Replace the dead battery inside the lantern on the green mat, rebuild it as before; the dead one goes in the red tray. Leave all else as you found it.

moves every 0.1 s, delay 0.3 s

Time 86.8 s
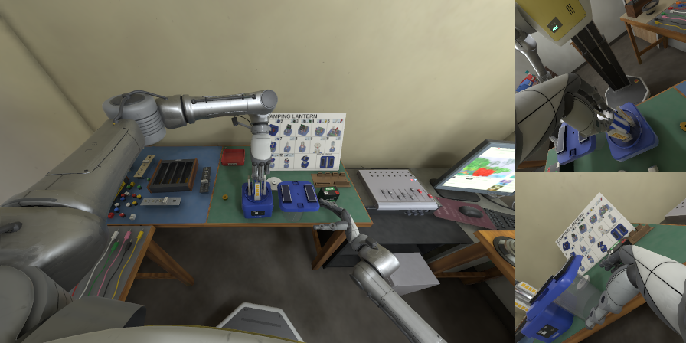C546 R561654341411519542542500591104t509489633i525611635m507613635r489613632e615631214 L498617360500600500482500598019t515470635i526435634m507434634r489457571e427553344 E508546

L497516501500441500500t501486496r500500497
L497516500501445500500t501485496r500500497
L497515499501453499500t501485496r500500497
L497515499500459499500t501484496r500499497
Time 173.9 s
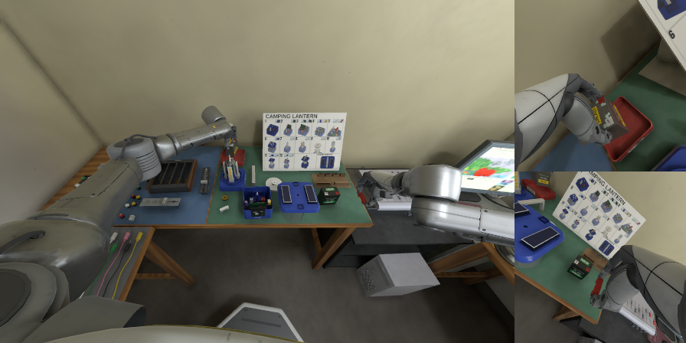C546 R592627340500600500493500600022t514524634i516576635m507549568r488547560e652552251 L463643439500600500478500402064t512490634i526409635m507409635r489453560e416579336 E508546

Rt500513498 L499517500500501500500t503472496m499514497
Rt500513498 L499519499t503472496
Rt500513497 L499515498t503472496
Rt500513497 L499510497t503472496
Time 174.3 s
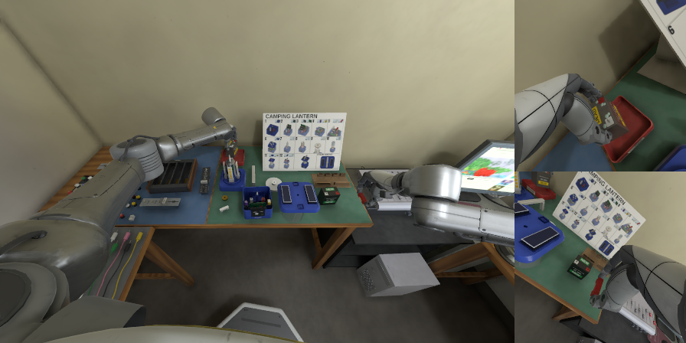C546 R592627341500600500493500600023t514524634i516576635m507549568r488547560e652552251 L463645440500600499476499403064t512490634i526409635m507409635r489453560e418580336 E508546

Rt500513497 L500506497t503472496
Rt499513498 L499504498t503472496
Rt499512498 Lt503472496
Rt499513498 Lt503472496
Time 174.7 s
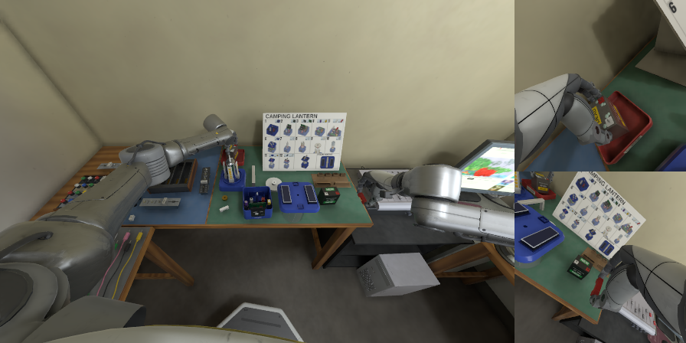C546 R592627340500600500493500600023t514524634i516576635m507549568r488547560e652552251 L462652440500600499476499403064t512490634i526409635m507409635r489453560e421584335 E508546

Rt499513497 Lt503471496
Rt499513497 Lt503471496
Rt499513497 L500499498t502481499i499509500m500509499
Rt499513498i502488498 Lt500496500i500502500m500502500
Rt499513498 Lt500501500i500499500m500499500
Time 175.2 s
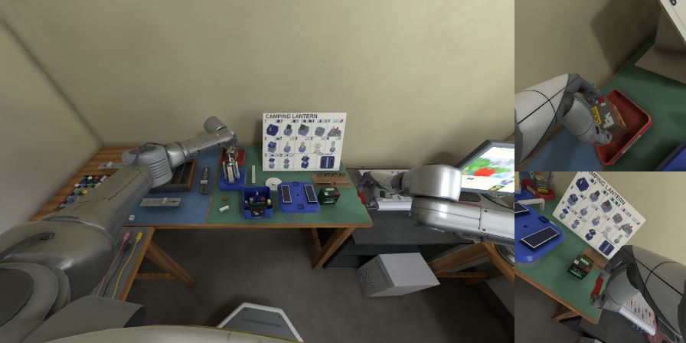C546 R592627341500600500493500600023t514524634i516576635m507549568r488547560e652552251 L462655440500600499476499403064t512490634i526409635m507409635r489453560e422585335 E508546

Rt499513497
Rt499513497 Li500499500m500499500
Rt499513497 Lt500501500i500499500m500499500
Rt499512497 Lt500503500i500496500m500496500
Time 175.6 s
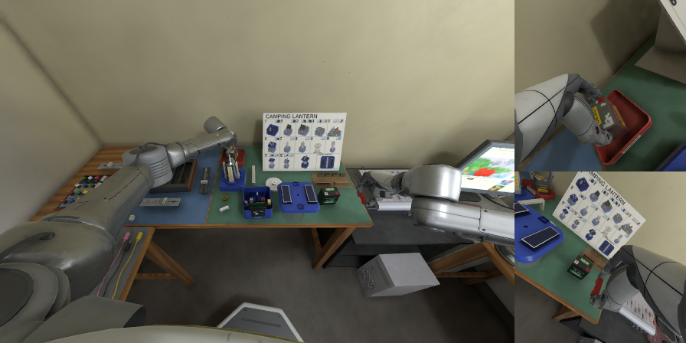C546 R592627341500600500493500600022t514524634i517576636m507549568r488547560e652552251 L462655440500600499476499403067t512492634i526408635m507408636r489453560e423585335 E508546

Rt499512497 Lt499506500i500494500m500494500r500502504
Rt499512497 Lt499504500i500496500m500496500r500503507
Rt499512497 Lt500501500r500503507
Rt499512498 L499496498r500501506
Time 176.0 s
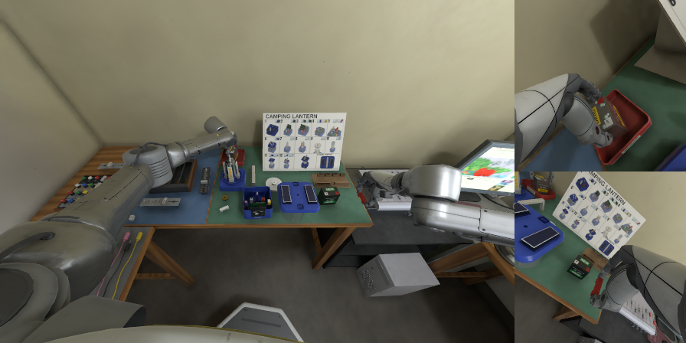C546 R592627341500600500493500600022t514524634i517576636m507549568r488547560e652552251 L463655440500600499476499403071t511493634i526406635m507406635r489453560e423585335 E508546

Rt499512498 L499488498r500500504e499491503
Rt499512498 L499477498t500499500r500500503
Rt499513497 L498464498500501500500
Rt499513497 L501454497
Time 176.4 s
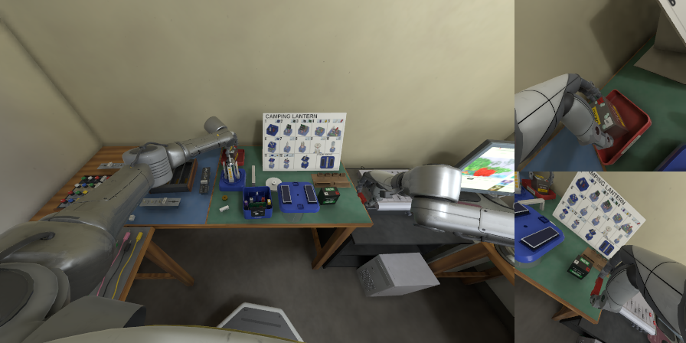C546 R592627341500600500493500600022t514524634i517576636m507549568r488547560e652552251 L463654440500600499476499403078t511497634i526402635m507402635r489456568e422585335 E508546

Rt499513497 L506446495500502500500
Rt498512498 L513446490500504500500t500502500i500498500m500497500
Rt498512498 L522450484500507500500
Rt498512498 L531459478499510500500i500498500e498479504
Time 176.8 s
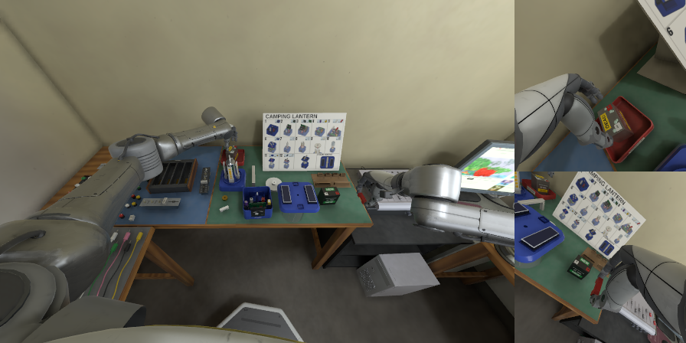C546 R592627341500600500493500600022t514524634i517576636m507549568r488547560e652553251 L463641440500600500475500403078t511496634i526402635m507402635r489456571e417578336 E508546

Rt499513497 L540471474499513500500e503484504
Rt499513497 L545484471499514500500e508492504
Rt499513497 L548496468499515500500
Rt498512497 L549502468499515500500
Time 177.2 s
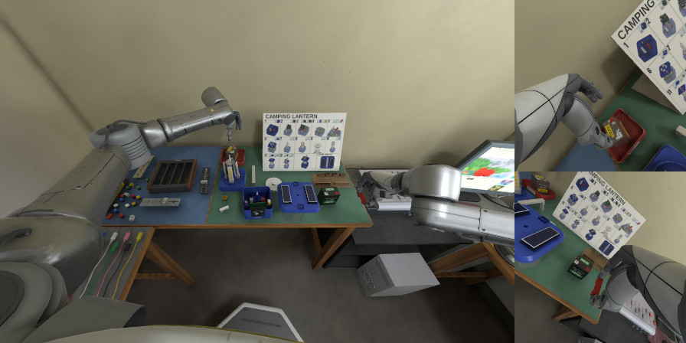C546 R592627341500600500493500600023t514524634i517576636m507549568r488547560e652553251 L472621434500600500467500406081t511498634i526400635m507400635r489456571e412568337 E508546

Rt498512498 L548506468500515499500
Rt499512498 L548507468500515499500
Rt499513497 L547508468499515499500
Rt499513497 L548508468499515500500e525503505
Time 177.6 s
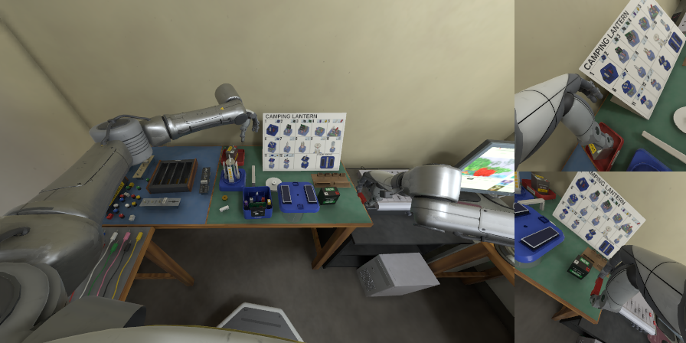C546 R592627341500600500493500600022t514524634i517576636m507549568r488547560e652552251 L491618422499600500448499415082t511498634i526400635m507399635r489456571e414567338 E508546

Rt499513497 L548508469500515500500
Rt498512498 L547507469500515499500
Rt498512498 L547507468500515499500
Rt498512498 L547507469500515499500
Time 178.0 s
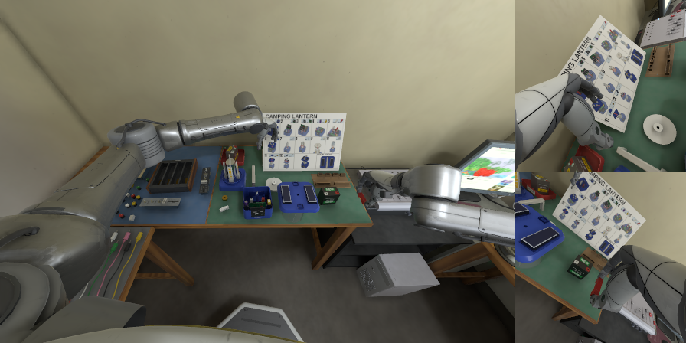C546 R592627341500600500493500600022t514524634i517576636m507549568r488547560e652553251 L512621409499600500430499428082t511498634i526400635m507399635r489456571e422570340 E508546

Rt499513497 L548507469500515500500
Rt499513497 L547507469500514500500e537502501
Rt499513497 L547507468500514500500e537501499
Rt499512498 L546507469500515499500e539502498
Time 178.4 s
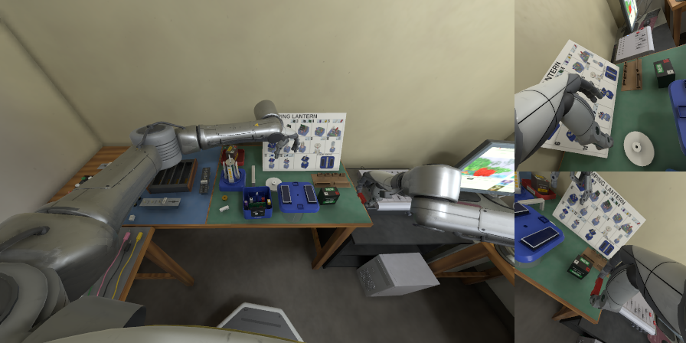C546 R592627341500600500493500600023t514524634i517576636m507549568r488547560e652553251 L533625397499600500416499445082t511498634i526400635m507399635r489456571e433572341 E508546

Rt498512498 L547507468500515499500
Rt499512498 L547508468500515499500
Rt499513497 L547509469500514500500
Rt499513497 L543514471500513500500
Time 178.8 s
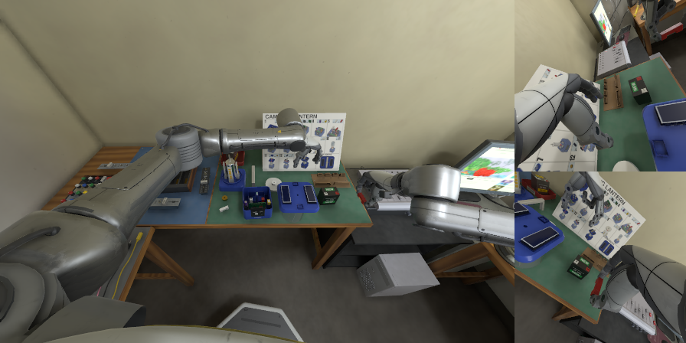C546 R592627341500600500493500600022t514524634i517576636m507549568r488547560e652553252 L553628384499600500407499464082t511498634i526400635m507399635r489456571e448573341 E508546

Rt499513497 L534523476500511499500
Rt499512497 L523529483500508499500
Rt499512498 L511528491
Rt499512498 L503521496501501499500
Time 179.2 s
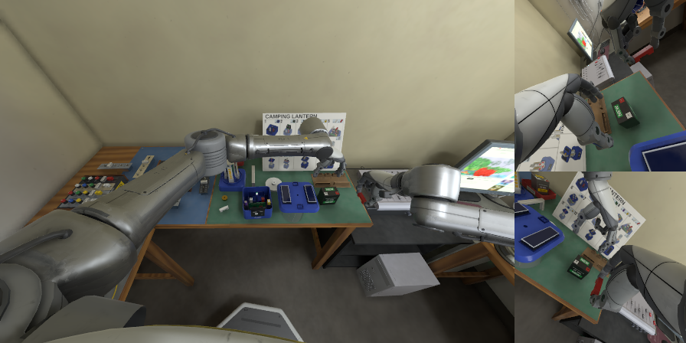C546 R591627341500600500493500600022t514524634i517576636m507549568r488547560e652553252 L573633372499600500401498484082t511498634i526400635m507399635r489456571e466575337 E508546

Rt499513498 L499510499
Rt499513497
Rt499513497 L498499499500500500500
Rt499513497
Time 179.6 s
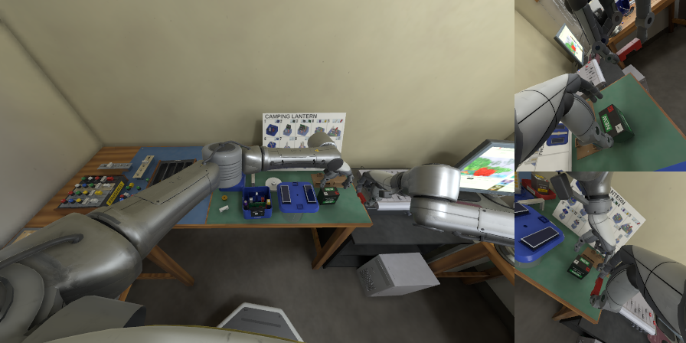C546 R591627341500600500493500600023t514524634i517576636m507549568r488547560e651553252 L580645367499600500400499492082t511498634i526400635m507399635r489456571e474581333 E508546

Rt499512498
Rt499512498
Rt499512498
Rt499513497
Rt499513497
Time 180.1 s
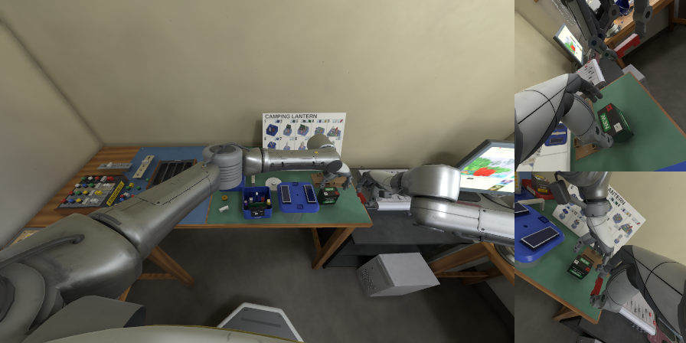C546 R591627341500600500493500600023t514524634i517576636m507549568r488547560e651553252 L580646367499600500400499492082t511498634i526400635m507399635r489456571e475581332 E508546

Rt499513497
Rt499512498
Rt499512498
Rt499512498
Rt499513497 L498499499
Rt499513497 L498504499
Rt499513497 L498512500
Rt499512498 L498516499
Rt499512498 L498516499
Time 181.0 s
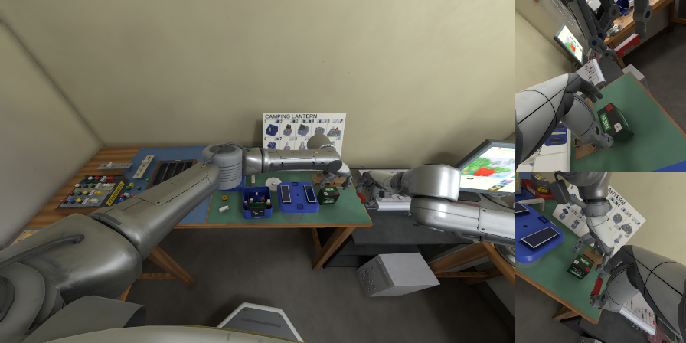C546 R591627341500600500493500600022t514524634i517576636m507549568r488547560e651553252 L579646367499600500400499492082t511498634i526400635m507399635r489456571e475581332 E508546

Rt499512498 L499515499e509505494
Rt499513497 L499514499e508504494
Rt499513497 L499509499
Rt499513497
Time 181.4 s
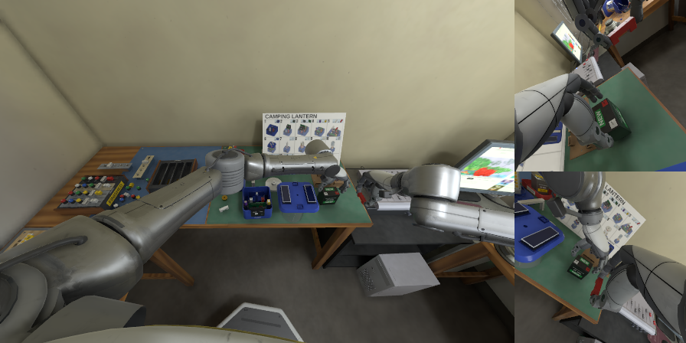C546 R591627341500600500493500600023t514524634i517576636m507549568r488547560e651553252 L579653368499600500400499492082t511498634i526400635m507399635r489456571e476585331 E508546

Rt499512498
Rt499512498 L498498498t500499500m500501500
Rt499512498 Lt501496500i500504500m500504500
Rt499513497 Lt501493500i500507500m500507500
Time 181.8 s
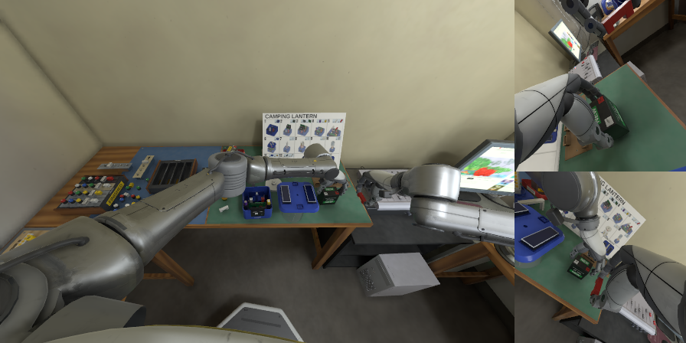C546 R591627341500600500493500600022t514524634i517576636m507549568r488547560e651553252 L579656368499600500400499492082t511498634i526400635m507399635r489456571e477586329 E508546

Rt499513497 Lt502490500i500510500m500510500
Rt499513497 Lt501496500i500505500m500505500
Rt499512498 Lt500501500i500505500m500505500
Rt499512498 Lt500493500
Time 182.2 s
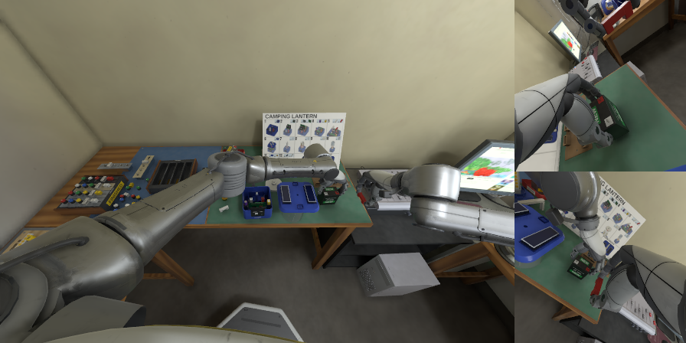C546 R591627341500600500493500600022t514524634i517576636m507549568r488547560e651553252 L579656368499600500400499492071t512493634i526405635m507405635r489456571e477586330 E508546

Rt499512498 Lt501480499i499508500m499508499r500500497
Rt499513497 Lt502469496i499513499m499512497
Rt499513497 L499497499t502469496i499513499m499513497r500500497
Rt499513497 L499494499t502469495i499516498m500515497r500500497
Rt499512498 L499489498t502469495r500500497
Rt499512498 L499485498t502469495r500500497
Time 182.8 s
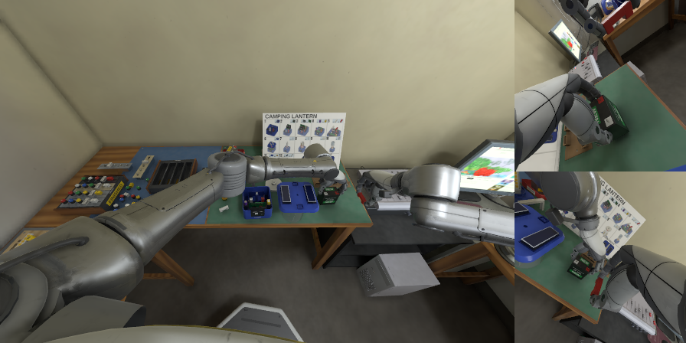C546 R591627341500600500493500600023t514524634i517576636m507549568r488547560e651553252 L579656368499600500400499492065t512490634i526409636m507409635r489456569e477586330 E508546

Rt499512498 L498481499t502469495r500499497
Rt499513497 L498481498t502469495r500499497
Rt499513497 L498486499t502470495i498515499r500499497
Rt499513497 L499492499t502470495
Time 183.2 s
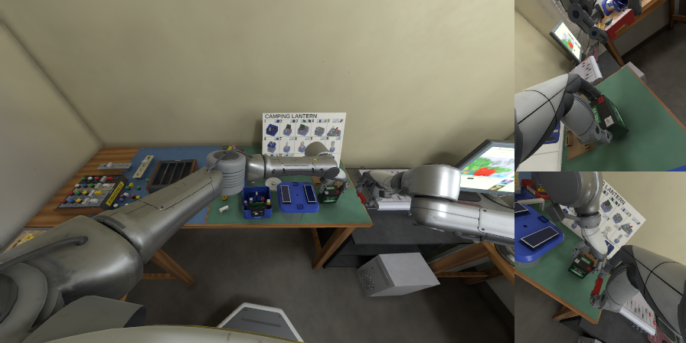C546 R591627341500600500493500600023t514524634i517576636m507549568r488547560e651553252 L579653368499600500400499492064t512490634i526410635m507409635r489456565e476585330 E508546

Rt499512498 L499496499t502471495r500499498
Rt499512498 Lt502471495
Rt499512498 Lt502471495m499514497r500498499
Rt499513497 L496492501t501472496i499514498
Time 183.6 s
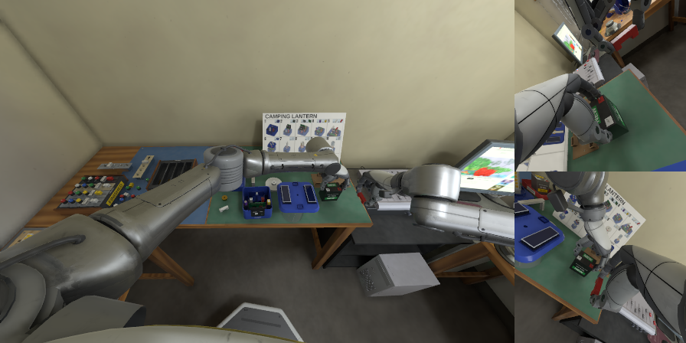C546 R591627341500600500493500600022t514524634i517576636m507549568r488547560e651553252 L579649368499600500400499492064t512490634i526409636m507409635r489455562e475582332 E508546

Rt499513497 L493484504t501473497i499514499
Rt499513497 L489472509t501474497m500513498
Rt499512498 L486463512t501475497i499513499m500512498
Rt499512498 L480455515t501474497e485474513
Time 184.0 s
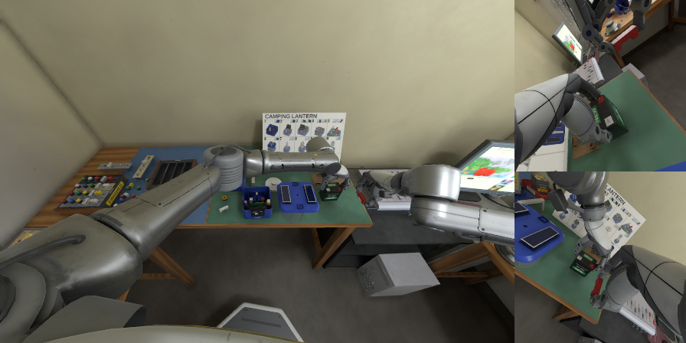C546 R591627341500600500493500600023t514524634i517576636m507549568r488547560e651553252 L579648368499600500400499492064t512490634i526409636m507409635r489453560e475582332 E508546

Rt499512498 L476451515t501471496i499514499m499514498e481473513
Rt499513497 L468453513t501470495m499514497e473476513
Rt499513497 L462457508t501470495i498515498e466480512
Rt499513497 L454464503t501470495m500515497e458484511
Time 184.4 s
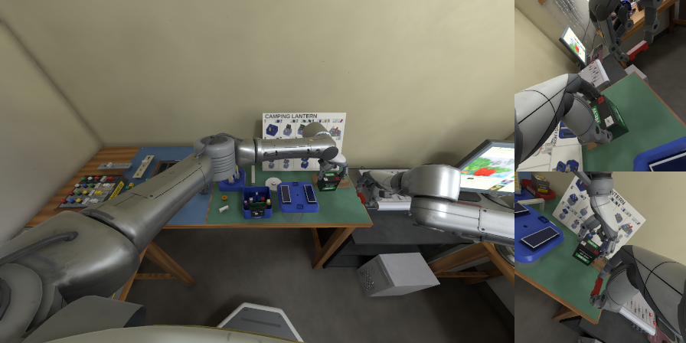C546 R591627341500600500493500600023t514524634i517576636m507549568r488547560e651553252 L574635373500600500400500492064t512490634i526410636m507409635r489453560e469575336 E508546

Rt499512498 L449472498499500500500t501470495e452487508
Rt499512498 L445481493t501470495
Rt499512498 L443487489t501471496m499514497
Rt499513497 L443491487t501472496i499514499
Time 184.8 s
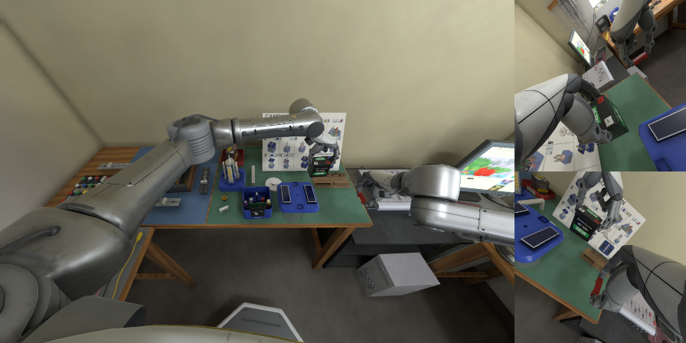C546 R591627341500600500493500600022t514524634i517576636m507549568r488547560e651553251 L559618377500600501400500492064t512490634i525409635m507409635r489453560e453566342 E508546

Rt499513497 L443492487t501472496m500513497
Rt499513497 L443493486t501473496
Rt499512498 L443494487t501473496e448493487
Rt499512498 L443501488498500501500t501473496i499513499m499513498
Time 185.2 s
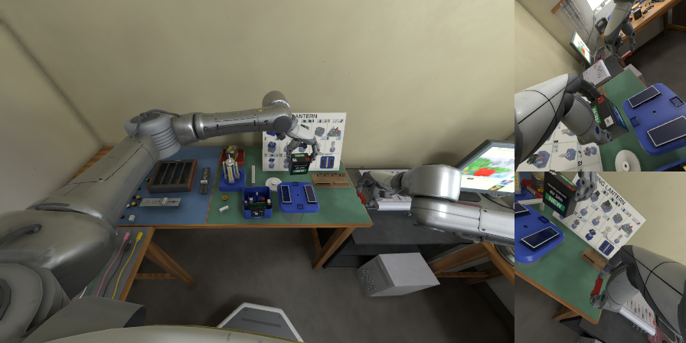C546 R592627341500600500493500600023t514524634i517576636m507549568r488547560e652553251 L536612374500600501400500492064t512490634i525410635m507409635r489453560e429564342 E508546

Rt499512498 L445511489t500473496
Rt499513497 L453522492t500473496
Rt499513497 L465531495t500473496
Rt499513497 L478531498t500473496
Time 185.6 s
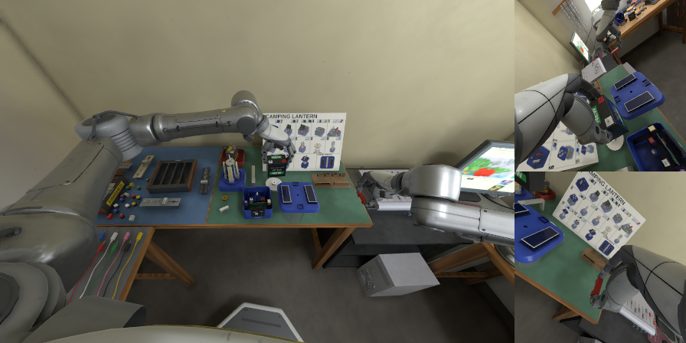C546 R592627341500600500493500600023t514524634i517576636m507549568r488547560e652553251 L514611369500600500400500492064t512490634i526410635m507409635r489453560e406563336 E508546

Rt499512498 L489525499t500473496
Rt499512498 L496514500t500473496
Rt499512498 L498505499t500473496
Rt499513497 Lt500473496
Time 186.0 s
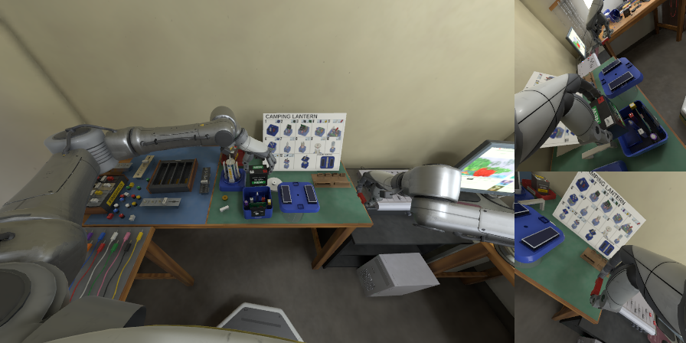C546 R592627341500600500493500600022t514524634i517576636m507549568r488547560e652553251 L499622367500600499400500492064t512490634i526409635m507409635r489453560e395568329 E508546

Rt499513497 Lt500473496
Rt499513497 Lt500473496
Rt499512498 Lt500473496
Rt499512498 Lt500473496
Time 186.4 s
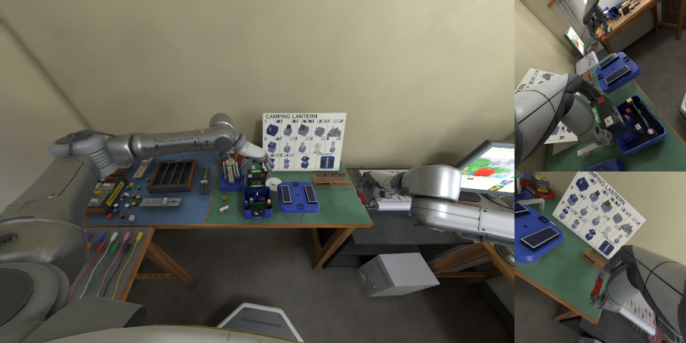C546 R592627341500600500493500600022t514524634i517576636m507549568r488547560e652553251 L497627367499600499400499492064t512490634i526409635m507409635r489453560e394570329 E508546

Rt499512498 Lt500473496
Rt499513497 Lt500473496
Rt499513497 Lt500473496
Rt499513497 Lt500473496
Rt499512498 L500498499t500473496
Rt499512498 Lt500473496
Rt499512498 Lt500473496
Rt499513497 Lt500473496
Rt499513497 Lt500473496
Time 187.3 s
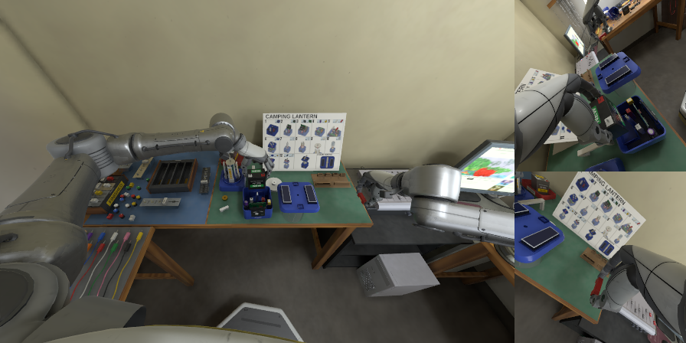C546 R592627341500600500493500600023t514524634i517576636m507549568r488547560e652553251 L498627367499600499400499492064t512490634i526409635m507409635r489453560e394570329 E508546

Rt499513497 L499500498500501500500t499473496
Rt499512498 L499506499t499473496
Rt499512498 L500512499t499473496
Rt499512498 L500517499t499473496
Rt499513497 L499520498t499473496
Rt499513497 L499521499t499473496
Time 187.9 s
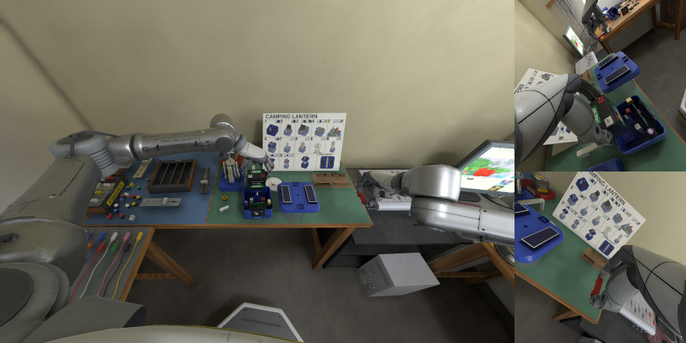C546 R592627341500600500493500600022t514524634i517576636m507549568r488547560e652553251 L498627367499600499400499492064t512490634i526409635m507409635r489453560e394571329 E508546

Rt499513497 L499520499t499473496m500513497
Rt499512498 L499518499t499473496
Rt499512498 L499516499t499473496i499514499
Rt499512498 L499513499t499473496
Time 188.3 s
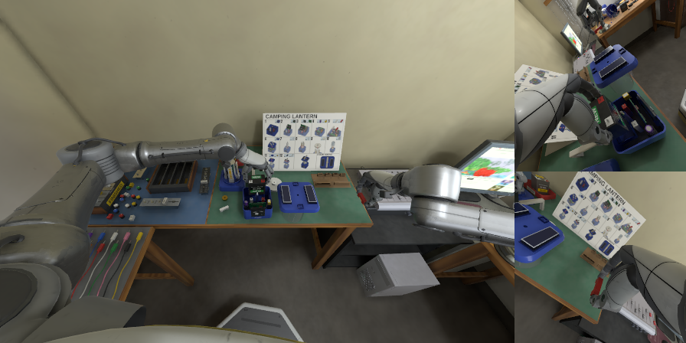C546 R592627341500600500493500600022t514524634i517576636m507549568r488547560e652553251 L498637367499600498400499492064t512490634i526409635m507409635r489453560e395576328 E508546

Rt499513497 L499511499t499473496e504504501
Rt499513497 L499508499t499473496
Rt499513497 L499507499t499473496
Rt499512498 L499508499t499473496
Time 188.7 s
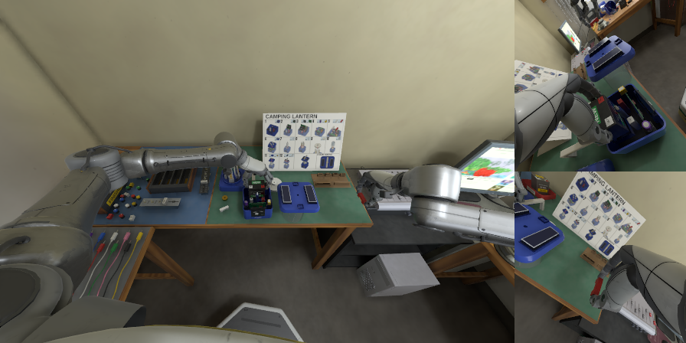C546 R592627341500600500493500600023t514524634i517576636m507549568r488547560e652553251 L498645367499600498400499492064t512490634i526410635m507409635r489453560e396581327 E508546

Rt499512498 L499510499t499473496
Rt499512498 L500511499t499473496
Rt499513497 L499511499t499473496
Rt499513497 L499509499t499473496
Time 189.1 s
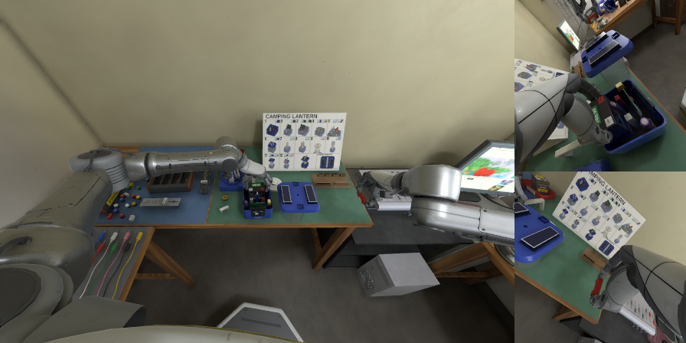C546 R592627341500600500493500600022t514524634i517576636m507549568r488547560e652552251 L498649367499600499400499493064t512490634i526410635m507409635r489453560e397582327 E508546

Rt499513497 L499505499t499473496
Rt499512498 L500501498t499473496
Rt499512498 Lt499473496
Rt499512498 Lt499473496m500513498
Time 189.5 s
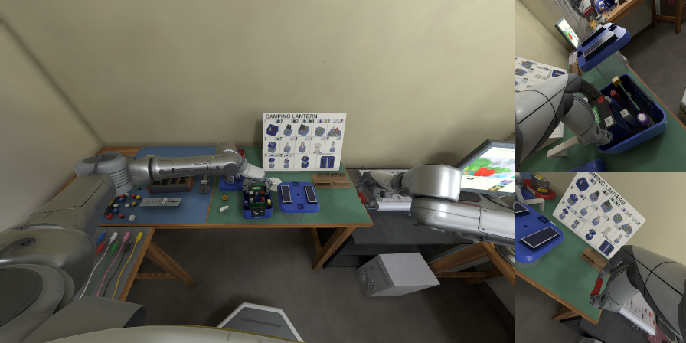C546 R592627341500600500493500600022t514524634i517576636m507549568r488547560e652553251 L498655367499600498400499492064t512490634i526410635m507409635r489453560e398585326 E508546

Rt499513497 L499499499t499473496
Rt499513497 L499500499t499482499i499509500m500508499
Rt499513497 Lt500496500i500502500m500502500
Rt499512498 Lt500501500i500499500m499500500
Rt499512498 Lm500499500
